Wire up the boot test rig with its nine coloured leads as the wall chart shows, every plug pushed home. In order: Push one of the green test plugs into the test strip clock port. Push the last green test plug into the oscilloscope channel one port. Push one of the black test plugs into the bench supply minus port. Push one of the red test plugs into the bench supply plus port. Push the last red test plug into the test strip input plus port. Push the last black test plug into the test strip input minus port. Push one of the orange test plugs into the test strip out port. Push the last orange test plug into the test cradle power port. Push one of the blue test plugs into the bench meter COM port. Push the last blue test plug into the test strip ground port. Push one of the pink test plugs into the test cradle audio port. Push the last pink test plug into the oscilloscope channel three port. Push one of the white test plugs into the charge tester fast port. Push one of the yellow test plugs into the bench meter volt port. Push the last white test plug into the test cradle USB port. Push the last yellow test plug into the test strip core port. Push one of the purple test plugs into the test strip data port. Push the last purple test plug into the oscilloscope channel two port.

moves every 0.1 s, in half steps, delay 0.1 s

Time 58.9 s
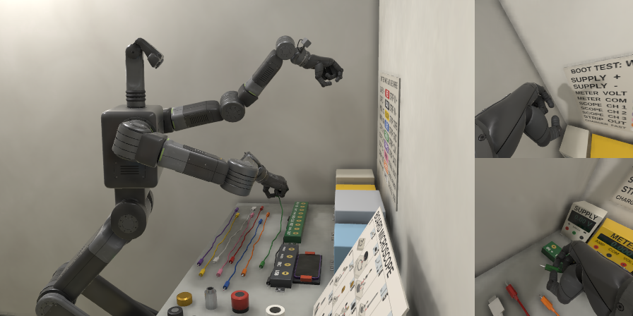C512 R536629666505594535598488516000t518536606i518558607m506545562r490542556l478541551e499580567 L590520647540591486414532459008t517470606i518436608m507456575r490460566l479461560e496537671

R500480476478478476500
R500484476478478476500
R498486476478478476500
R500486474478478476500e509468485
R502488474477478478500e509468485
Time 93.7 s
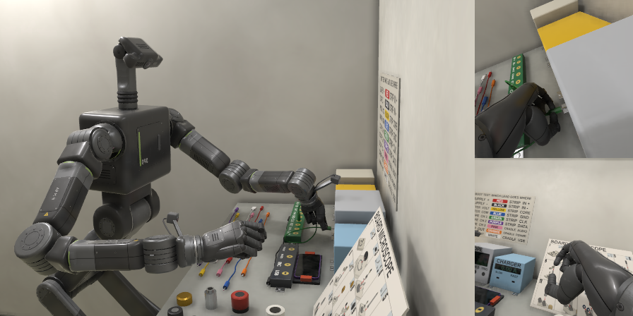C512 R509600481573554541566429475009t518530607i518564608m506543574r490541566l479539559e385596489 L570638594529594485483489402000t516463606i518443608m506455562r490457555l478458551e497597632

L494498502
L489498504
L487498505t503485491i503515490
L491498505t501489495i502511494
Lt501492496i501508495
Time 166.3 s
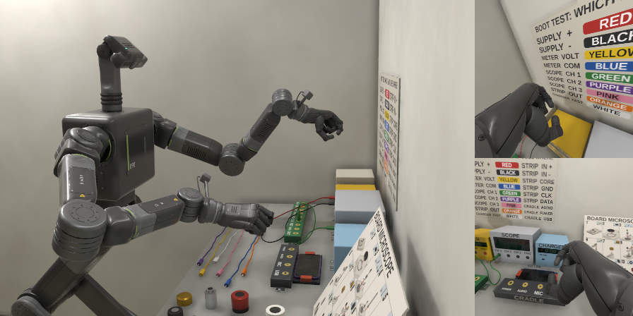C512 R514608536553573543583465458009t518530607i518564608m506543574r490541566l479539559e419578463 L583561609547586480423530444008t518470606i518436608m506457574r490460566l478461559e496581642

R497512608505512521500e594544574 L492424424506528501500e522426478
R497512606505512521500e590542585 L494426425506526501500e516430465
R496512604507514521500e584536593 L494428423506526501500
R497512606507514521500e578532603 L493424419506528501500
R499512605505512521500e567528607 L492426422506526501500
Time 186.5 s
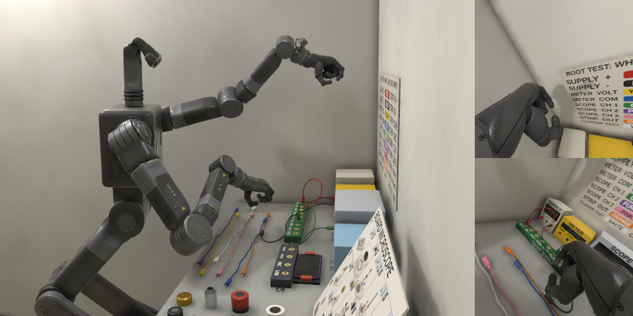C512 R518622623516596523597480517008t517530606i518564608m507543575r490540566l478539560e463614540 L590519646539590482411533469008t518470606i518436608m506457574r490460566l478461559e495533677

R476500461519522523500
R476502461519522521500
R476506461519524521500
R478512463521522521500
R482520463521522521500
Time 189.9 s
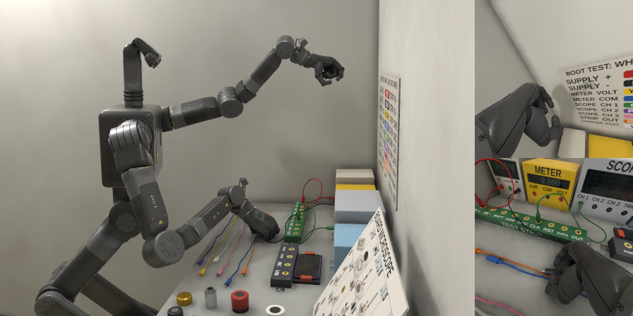C512 R520647613503587549596511475007t517530606i518562607m507543575r490540566l478539560e443622537 L590520646539590482411532469008t518470606i518436608m506457574r490460566l478461559e495533677

R508504496498500492500
R504504498498500492500i499502501
hold
hold
Rt499501501
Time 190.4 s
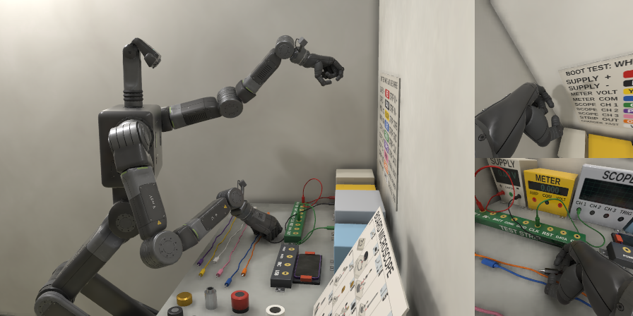C512 R522647612509587548597504475009t518530606i518564608m507543575r490540566l478539560e442622537 L590519646539590482411533469008t518470606i518436608m506457574r490460566l478461559e495533676

R500506498
R500508498
hold
R500510500t499500501i500498501
Rt499500500i500495500
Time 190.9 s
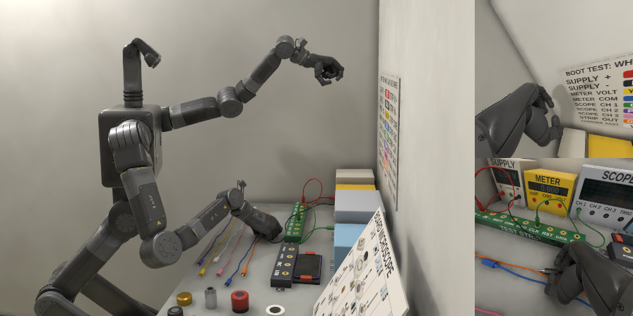C512 R522647612509587548597503475009t518530606i518564608m507543575r490540566l478539560e442622537 L590519646539590482411533469008t518470606i518436608m506457574r490460566l478461559e495533676

hold
R500510500i500495500
Ri500495500
hold
Ri500495500
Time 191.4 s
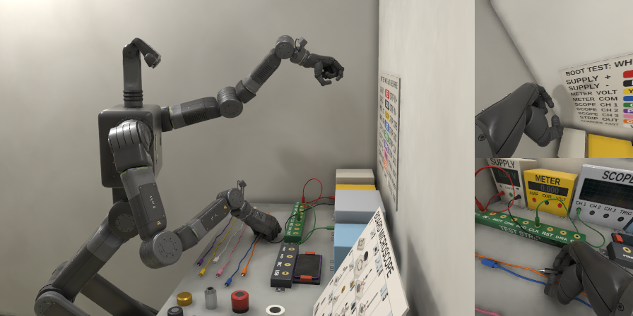C512 R522647612509587548597503475006t518529606i518558608m507543575r490540566l478539560e442622537 L590519646539590482411533469008t518470606i518436608m506457574r490460566l478461559e495533676

Ri500495500
hold
Rt500507498i501495497m500500499r500500499l501500499
Rt500514495i502490493m500500497r500500497l501500497
R500510500t501519492i503485490
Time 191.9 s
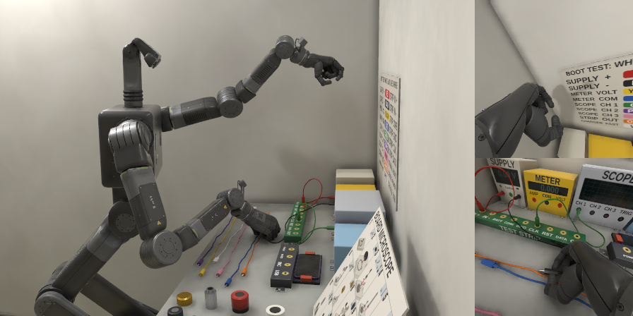C512 R522647612509587548597503475004t519530606i519554608m507543574r490540566l479539560e442622537 L590519646539590482411533469008t518470606i518436608m506457574r490460566l478461559e495533677

Rt500517491m500500497r500500497l501500497
Rt500517490i502484489m500500497r500500497l501500497
Rt500517490i503483489m500500497
Rm500500497r500500497l500500498
Rt500517490m500500497r500500497l500500498
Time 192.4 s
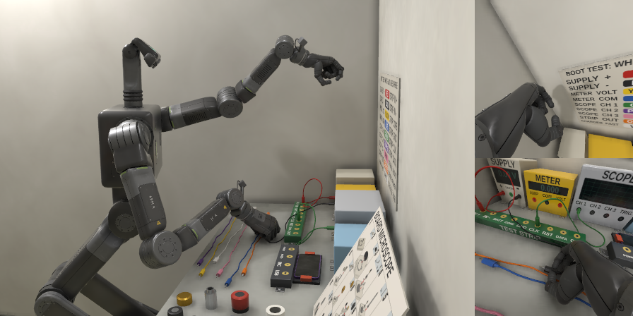C512 R522647612509587548597503475001t520533606i519554608m507543569r490540561l480539555e442622537 L590519646539590482411533469008t518470606i518436608m506457574r490460566l478461559e495533677

hold
Rm500500497r500501498l500501498
hold
R502498500
R508496498m500501498r499501499l500501499
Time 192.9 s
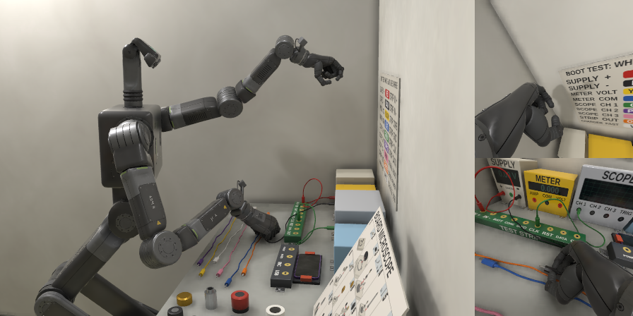C512 R522647612509587548597503475000t520533607i519554608m507543565r491541558l479540552e442622537 L590519646539590482411533469008t518470606i518436608m506457574r490460566l478461559e495533677

R514496497
R512500497498502500500t499515492i503485490l500501499
R506502496t499513493i503487492
R502502498t498508495i501494495m500500503r500500502l500499501
R502502498500500500500t498501499i500504498m500499508r500499504l501498505
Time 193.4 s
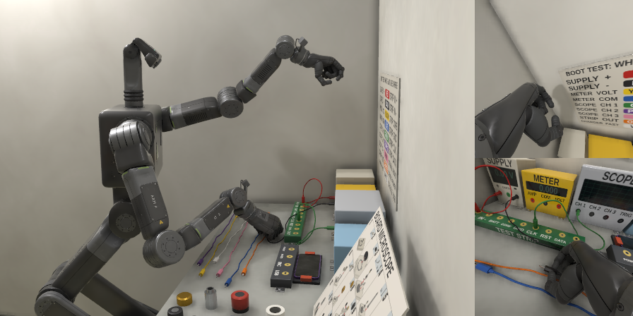C512 R524647611509588547597503474001t520533607i519554609m507544563r490541557l478541551e444622538 L590519646539590482411533469008t518470606i518436608m506457574r490460566l478461559e495533677

Rt498497501i499509499m499499509r500499508l501498508
Rt497496501i499509500m500500504r500499506
Rt497496501i499507500m500500502r500500504
Rt497496500m500500502r500500502
Ri499504501l500500501
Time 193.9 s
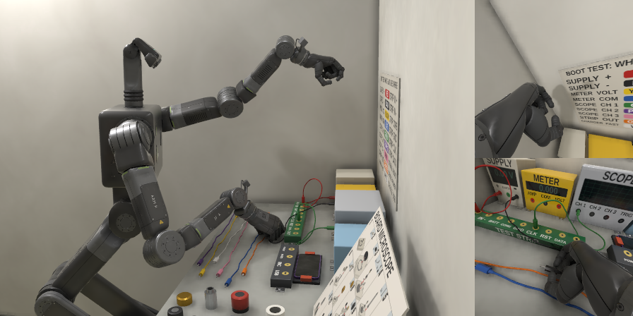C512 R525647612509588547597503474005t519532606i518562607m507543572r490540565l479539559e444622538 L590520646539590482411532469008t518470606i518436608m506457574r490460566l478461559e495533677

Rt496496501m500500502
Ri499504501
hold
R500502498t497497502i499504501
R500504498
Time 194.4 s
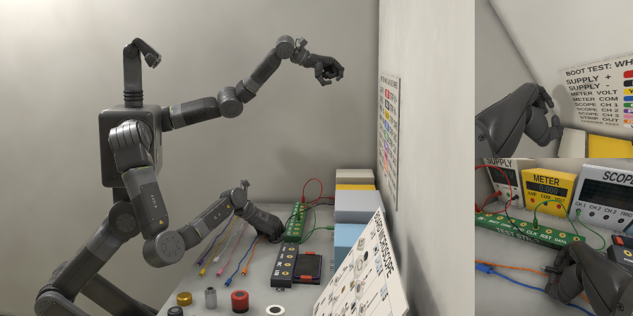C512 R525647612510588547597503474007t518531605i518563607m507543574r490540566l479539560e444622538 L590519646539590482411533469008t518470606i518436608m506457574r490460566l478461559e495533677

Ri499504501
Rt497496502
hold
Rt497496503i499505502
hold
R500508498
Ri499505501
hold
R500510498t499501501i500497500
Rt500502501i501495500
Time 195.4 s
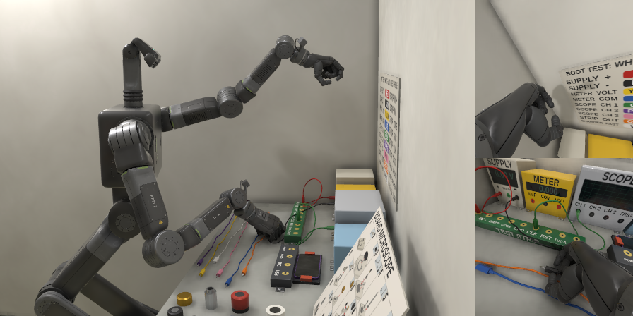C512 R525647612510587547597503474007t517531606i518563608m507543574r490540566l479539560e444622538 L590519646539590482411533469008t518470606i518436608m506457574r490460566l478461559e495533676

Rt500503501
R498510498t500499500i501495500
Ri500495500
Ri500495500
Ri500495500
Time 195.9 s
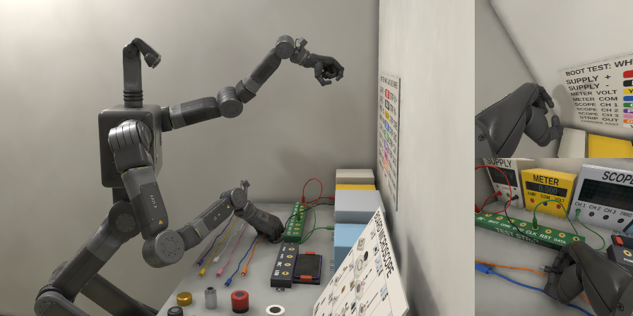C512 R525647611510588547597503474005t519530606i519557608m507543574r490540566l479539560e444622538 L590519646539590482411533469008t518470606i518436608m506457574r490460566l478461559e495533676

Ri500498501
Rt499506499i501496498m500500499r500500499l500500499
Rt500512496i502491494m500500497r500500497l501500497
R498510500t500518492i503485490
R500510500t500517492m500500497r500500497l501501497
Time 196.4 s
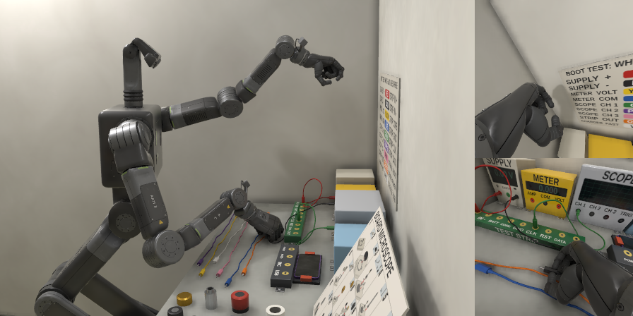C512 R525647611510588547597503474002t519532606i519554608m507543573r490540565l479539559e444622538 L590519646539590482411533469008t518470606i518436608m506457574r490460566l478461559e495533677

Rt500517491i503484489m500500497r500500497l501500497
Ri503483489m500500497l501500498
Rm500500497r500500497l500500498
hold
Rt500517490m500500497r500501497l500500498
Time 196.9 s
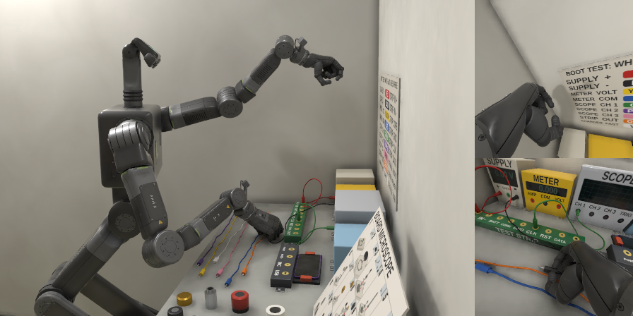C512 R525647611510587547597503474001t519533606i519554608m507543568r490540560l479539554e444622538 L590519646539590482411533469008t518470606i518436608m506457574r490460566l478461559e495533676

R500510500t500516492i503484489
R500504500t499508497i501495495m500500501r500500502l500500501
R500500500t498495500i498511499m500500506r500499504l500501504
R500498500t498489501i498515499m500499507l500500504
R498498500t497487501i497518500m500500503r500500502
R494500502t497487501i498514500m500500502r500500502l500500502
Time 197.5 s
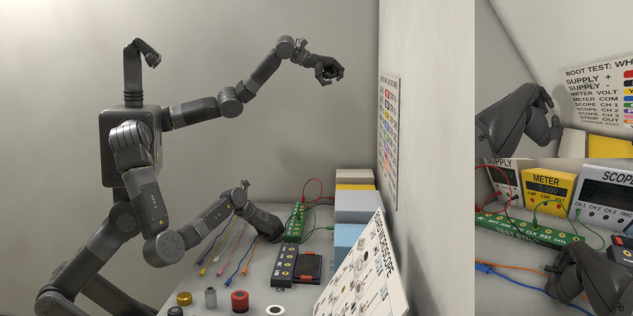C512 R525647611509588547597504474007t518530606i518562607m507543571r490540562l479540556e444622538 L590520646539590482411532469008t518470606i518436608m506457574r490460566l478461559e495533677

R496500500t497489500i498513500m499501503r500500502
R496500500t498492500i499510500r500500502l500500502
R494500500r500500502
R492500500r500500502
R490500501t500498499
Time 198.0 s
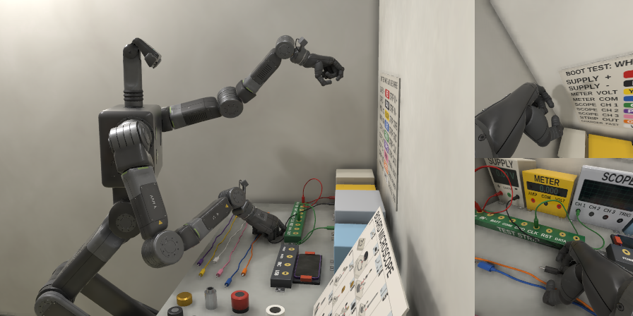C512 R523647612510588547597503474027t516518607i516576607m506543574r490540564l478539559e443622538 L590519646539590482411533469008t518470606i518436608m506457574r490460566l478461559e495533677

R490500501i500500501
R490500503t500499499i500497500
R494502502t500500499i500495500
R496502502t500501499i500495500
Ri500496500
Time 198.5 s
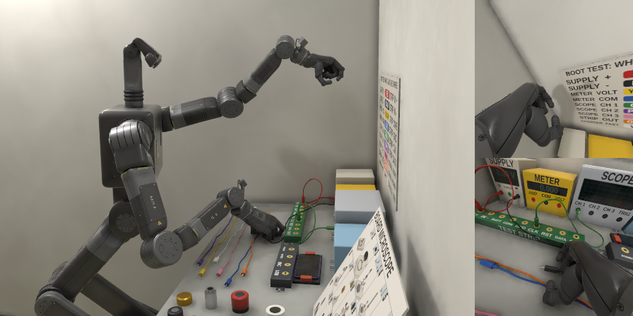C512 R522647612509588547597503474027t517518606i516576607m506543575r490540566l478539559e442623538 L590519646539590482411533469008t518470606i518436608m506457574r490460566l478461559e495533677

Rt500501500
Rt500501500
hold
R500496500t500502500i500500501
R500492500 L498498502
R500488502i500501500
